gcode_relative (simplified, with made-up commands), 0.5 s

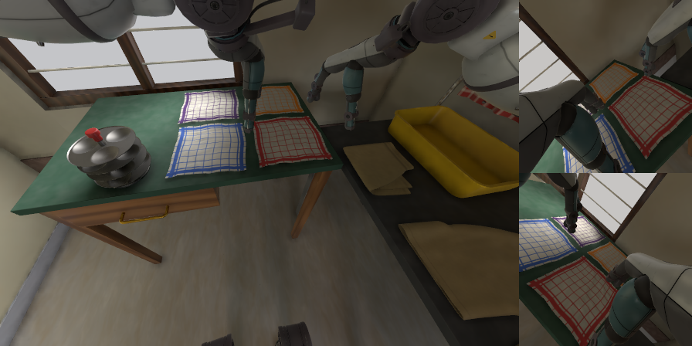R 622 -282 977, 0 0 -100, 96 26 0, 119, tips 21 -14 152, 30 130 153, 6 130 154. L 628 -74 1004, 0 0 -100, -96 26 0, 119, tips 21 14 152, 30 -130 154, 6 -130 154. Base. Head -12 52. Camera 250 -16 1230, 61 -12 -78, -20 -98 0

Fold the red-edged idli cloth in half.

T1 G91 G1 X0.0 Y0.0 Z0.0 A0.0 B0.0 C0.0 S118.9
T2 G91 G1 X-0.3 Y0.0 Z0.2
M100 (base) -2.0 -12.6 0.0
